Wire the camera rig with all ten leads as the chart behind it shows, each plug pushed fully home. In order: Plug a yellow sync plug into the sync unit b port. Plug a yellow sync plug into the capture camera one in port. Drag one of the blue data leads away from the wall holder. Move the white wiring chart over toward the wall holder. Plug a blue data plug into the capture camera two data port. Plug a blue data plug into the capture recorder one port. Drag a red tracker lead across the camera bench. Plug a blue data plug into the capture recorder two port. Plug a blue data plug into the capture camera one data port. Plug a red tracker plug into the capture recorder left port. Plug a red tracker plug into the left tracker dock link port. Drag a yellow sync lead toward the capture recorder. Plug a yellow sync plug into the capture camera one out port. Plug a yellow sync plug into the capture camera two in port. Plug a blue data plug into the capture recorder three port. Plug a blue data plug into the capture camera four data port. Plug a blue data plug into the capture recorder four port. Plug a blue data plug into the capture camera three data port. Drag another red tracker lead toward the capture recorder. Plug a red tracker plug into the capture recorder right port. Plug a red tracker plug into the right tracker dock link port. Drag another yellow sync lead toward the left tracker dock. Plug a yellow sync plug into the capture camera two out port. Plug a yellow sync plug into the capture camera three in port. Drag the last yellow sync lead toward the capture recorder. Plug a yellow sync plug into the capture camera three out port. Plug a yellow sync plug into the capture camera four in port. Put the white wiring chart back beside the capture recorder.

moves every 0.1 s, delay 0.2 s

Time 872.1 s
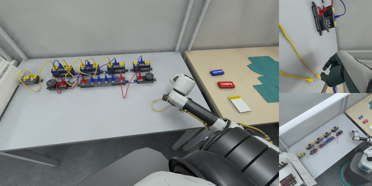C553 R565639368555581518467502594003t515534623i516559624m506544574r490540565l479539559e596605274 E471550

hold
hold
R504504502502497494500t500497500i500503500
R510510504504494489500
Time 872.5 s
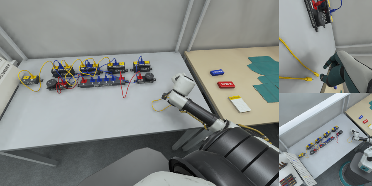C553 R567639369556581518470499595009t515530624i516564625m506544574r490540566l479539560e596605274 E471550

R514515505506492485500
R515514505507492485500
R514514505507492485500
R514515504506492486500
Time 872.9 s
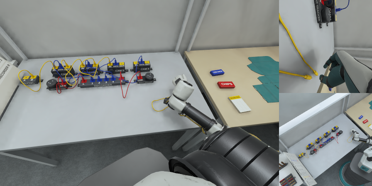C553 R572643371566570528462499592013t515527624i516566625m506544574r490540566l479539560e593609269 E471550

R508516503504494491500
R503516501
R499514500
R499510499
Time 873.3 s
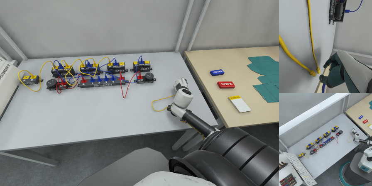C553 R576649373572559537454500589013t515527624i516566625m506544574r490540566l479539560e591612264 E471550

R499505499
Ri499500500
hold
hold
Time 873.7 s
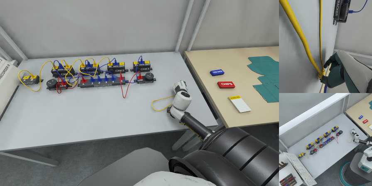C553 R576652372572559537454499589013t515528624i515566625m506544574r490540566l479539560e589614264 E471550

R499499500
Rt500504500i500496500
hold
Rt501504500i501496500
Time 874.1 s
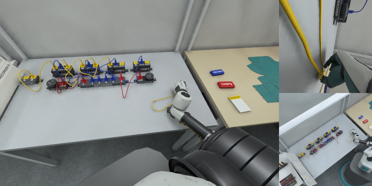C553 R576652372572559537454500589012t514528624i515565625m506544574r490540566l479539560e589614264 E471550

Rt501504500i501495500
hold
Rt500504500i500495500
Rt500504500i500494500
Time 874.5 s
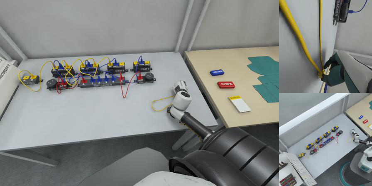C553 R576652373572559537454499589005t515533624i515562626m506544574r490540566l479539560e589614264 E471550

Rt500504500i501494500
Rt501502499i501495498
Rt501508497i502490496m500500498r500500498l500500498
Rt502515494i503484493m500500497r500500497l501500497
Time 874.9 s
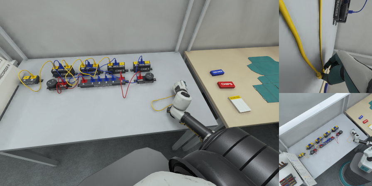C553 R576652373572559537454499589001t515535625i516559626m506544574r490540566l479539560e589614264 E471550

Rt502517494i503483493m500500497
Rm500500497r500500497l501501497
Rm500500497r500500497
Ri503484494m500500497r500500497l500500498
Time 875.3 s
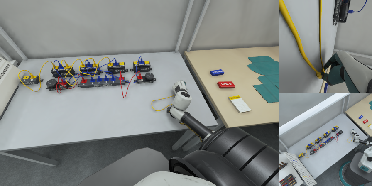C553 R576652373572559537454499589000t515536624i516557625m506544571r490540563l479539557e589614264 E471550

Rm500500497r500500497l500500498
hold
Rm500500497r500501497l500501498
R500498500
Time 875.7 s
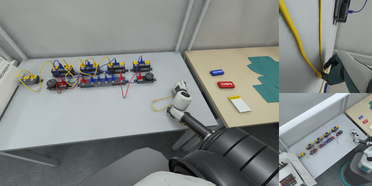C553 R576652373572559537454499589000t515536624i516557625m506544567r491540559l479540554e589614264 E471550

R500496500m500500497r499501498l500501498
R500493500
R499490500t501511497i501489496m500501498r499501499l500501499
R499487499t501506498i501493498r500502499
R499484499i501493498
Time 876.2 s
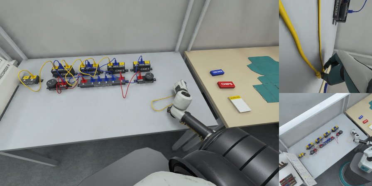C553 R576651373572559537454499589000t515536624i517557625m507544564r490541557l478541552e590613264 E471550

R499485499r500501500
R499491500m500500501
hold
hold
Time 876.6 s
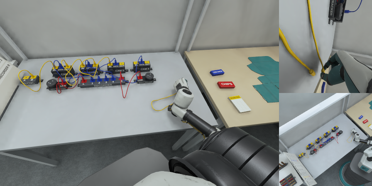C553 R576646372572559537454499589001t515535624i516558626m507545563r490543556l478542551e594610266 E471550

hold
R495488500
R490477502499501502500
R480465506498502507500
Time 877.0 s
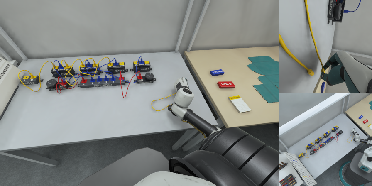C553 R576646372572559537454499589001t515535624i516558626m507545564r490543556l478542551e594610266 E471550

R471461511497503512500
R460460517496504517500
R453462522495505521500
R449464524495506524500
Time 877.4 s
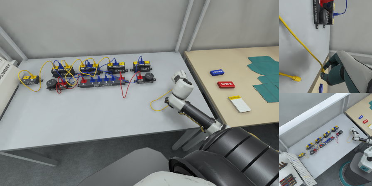C553 R566632376564569533458496591001t515535624i516558626m507545564r490543556l478542551e590610275 E471550

R449465524495506524500
R449465524495506525500
R450465524495506525500
R450465523495506525500
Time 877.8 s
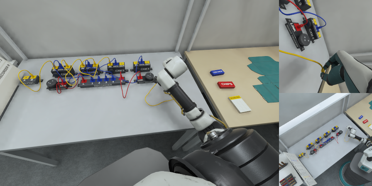C553 R546620385541588523467491594001t515535624i516558626m507545564r490543556l478542551e569617291 E471550

R451466523495505524500
R450466523495505524500
R451467523495506525500
R450472524495506525500
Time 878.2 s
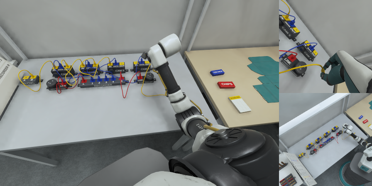C553 R529610393516598516477488596001t515535624i516558626m507545564r490543556l478542551e554615303 E471550

R450478526495506525500t501508498i501492497
R449490530495506525500t501510497i501490496
R449500532495506525500t502512496i502489496m500500499
R449507533495506525500t502514496i502488496
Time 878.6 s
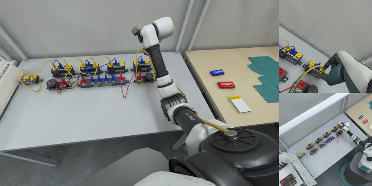C553 R506600405480598508489490599001t515535624i516557625m507545564r490543556l478542551e535605316 E471550

R449510532496506524500t502515495i502486495
R452520528496506522500t502516494i502484494
R457531522497505517500
R468542514499503511500
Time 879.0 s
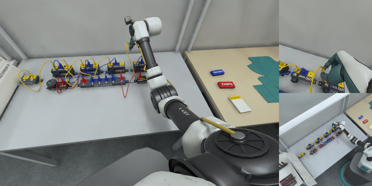C553 R488603416454589504498494600000t515536624i516557625m507545563r490543556l478542551e527600319 E471550

R479545506
R490540500501501501500
R495530498t502513496i503486495
R498516498t501508498i501491497
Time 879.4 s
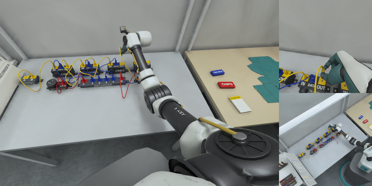C553 R477618422443582504502497600000t515536624i516557625m507545563r490543556l478542551e521599319 E471550

Rt501506498i501493498
R500499499t501507498
Rm500500501
hold
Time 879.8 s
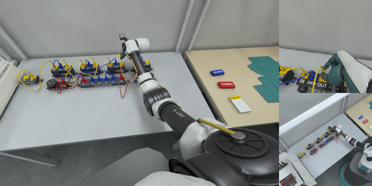C553 R476625421443582505502496600001t515535624i516558626m507545563r490543556l478542551e520601317 E471550

hold
R501504498497500501500
R502510498495500502500
R502512499
R501508499
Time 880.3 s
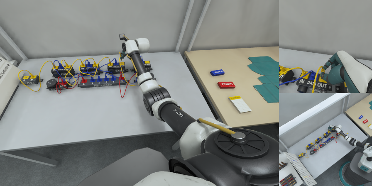C553 R476625422443582504502497600001t515535624i516558626m507545564r490543556l478542551e520601317 E471550

R499505498
R499504498
R499504498
R500503499
